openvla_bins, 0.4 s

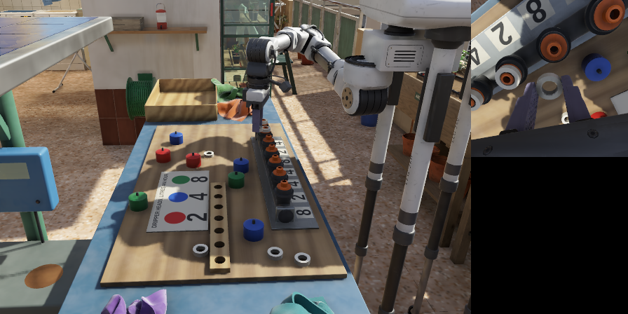R 66 -95 1200, -1 90 43, -26 41 -87, 31. Base. Camera 548, 0 -91 -42

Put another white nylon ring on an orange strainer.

149 133 114 128 128 128 58 128 128 128
